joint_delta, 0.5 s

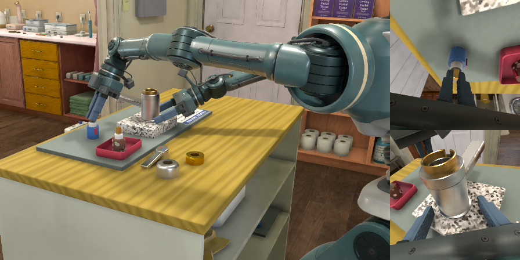R joints 83 -18 -118 38 -16 10 -61, 601 266 57, 40 80 -43, 89 -45 0, 81. L joints 94 27 -118 31 -94 82 95, 629 468 79, 0 48 -88, -100 -1 0, 9. Torso joints 335. Base. Camera -461 952 442, 74 -59 -32, -61 -79 3

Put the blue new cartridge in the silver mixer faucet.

R493489484482499513506500 L552521501581490520493491 B500500500
